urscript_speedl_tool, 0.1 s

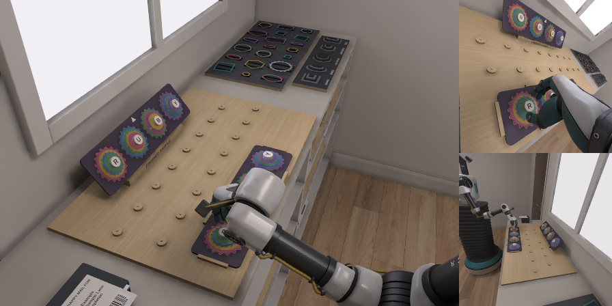R 6 690 633, -3 100 2, -39 -4 92, 36, tips 15 21 124, 24 72 125, 6 72 125, -10 41 66, -22 39 59. Base. Camera 756, 1 61 79, 100 -2 0

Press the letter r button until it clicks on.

speedl(in_tool([0.000, 0.000, 0.000, 0.05, 0.01, 0.00]), a=5)
rq_move(174)
set_thumb([0.003, 0.071, 0.006])
set_index([-0.001, -0.062, 0.001])
set_middle([0.000, -0.059, -0.003])
set_ring([0.000, 0.000, 0.000])
set_little([0.000, 0.000, 0.000])
set_base([0.000, 0.000, 0.00])
